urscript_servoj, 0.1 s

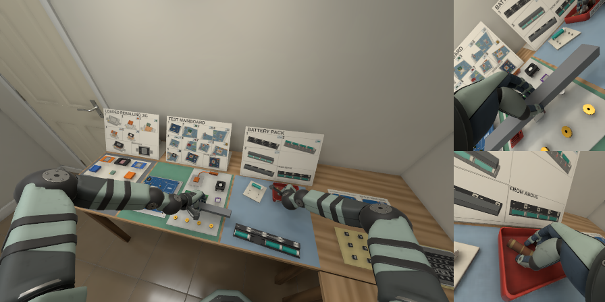R joints 76 38 62 78 23 47 -5, 617 -278 19, 39 21 -90, 64 -76 11, 15, tips 13 19 104, 13 56 106, 6 38 54, -8 36 48. L joints 102 41 39 113 9 28 -51, 486 134 86, 0 -19 -98, -95 30 -6, 24, tips 13 -17 104, 18 -54 106, 4 -54 105, -11 -53 103. Torso joints 805. Base. Camera 139 3 745, 74 3 -67, 4 -100 0
servoj([1.3242, 0.6707, 1.0859, 1.3677, 0.4018, 0.8118, -0.0897]) # right
rq_move(208) # right
set_thumb([0.013, 0.019, 0.104]) # right
set_index([0.013, 0.056, 0.106]) # right
set_middle([0.006, 0.038, 0.054]) # right
set_ring([-0.008, 0.036, 0.048]) # right
servoj([1.7796, 0.7187, 0.6812, 1.9774, 0.1505, 0.4956, -0.8972]) # left
rq_move(179) # left
set_thumb([0.013, -0.017, 0.104]) # left
set_index([0.018, -0.054, 0.106]) # left
set_middle([0.004, -0.054, 0.105]) # left
set_ring([-0.011, -0.053, 0.103]) # left
set_torso([0.805])
set_base([0.000, 0.000, 0.0000])

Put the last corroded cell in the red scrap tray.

servoj([1.3366, 0.6810, 1.0924, 1.3867, 0.4189, 0.8166, -0.0855]) # right
rq_move(211) # right
set_thumb([0.013, 0.021, 0.104]) # right
set_index([0.013, 0.058, 0.106]) # right
set_middle([0.006, 0.038, 0.059]) # right
set_ring([-0.008, 0.035, 0.052]) # right
rq_move(226) # left
set_thumb([0.015, -0.052, 0.091]) # left
set_index([0.018, -0.037, 0.100]) # left
set_middle([0.003, -0.044, 0.101]) # left
set_ring([-0.010, -0.048, 0.101]) # left
set_base([0.000, 0.000, 0.0002])
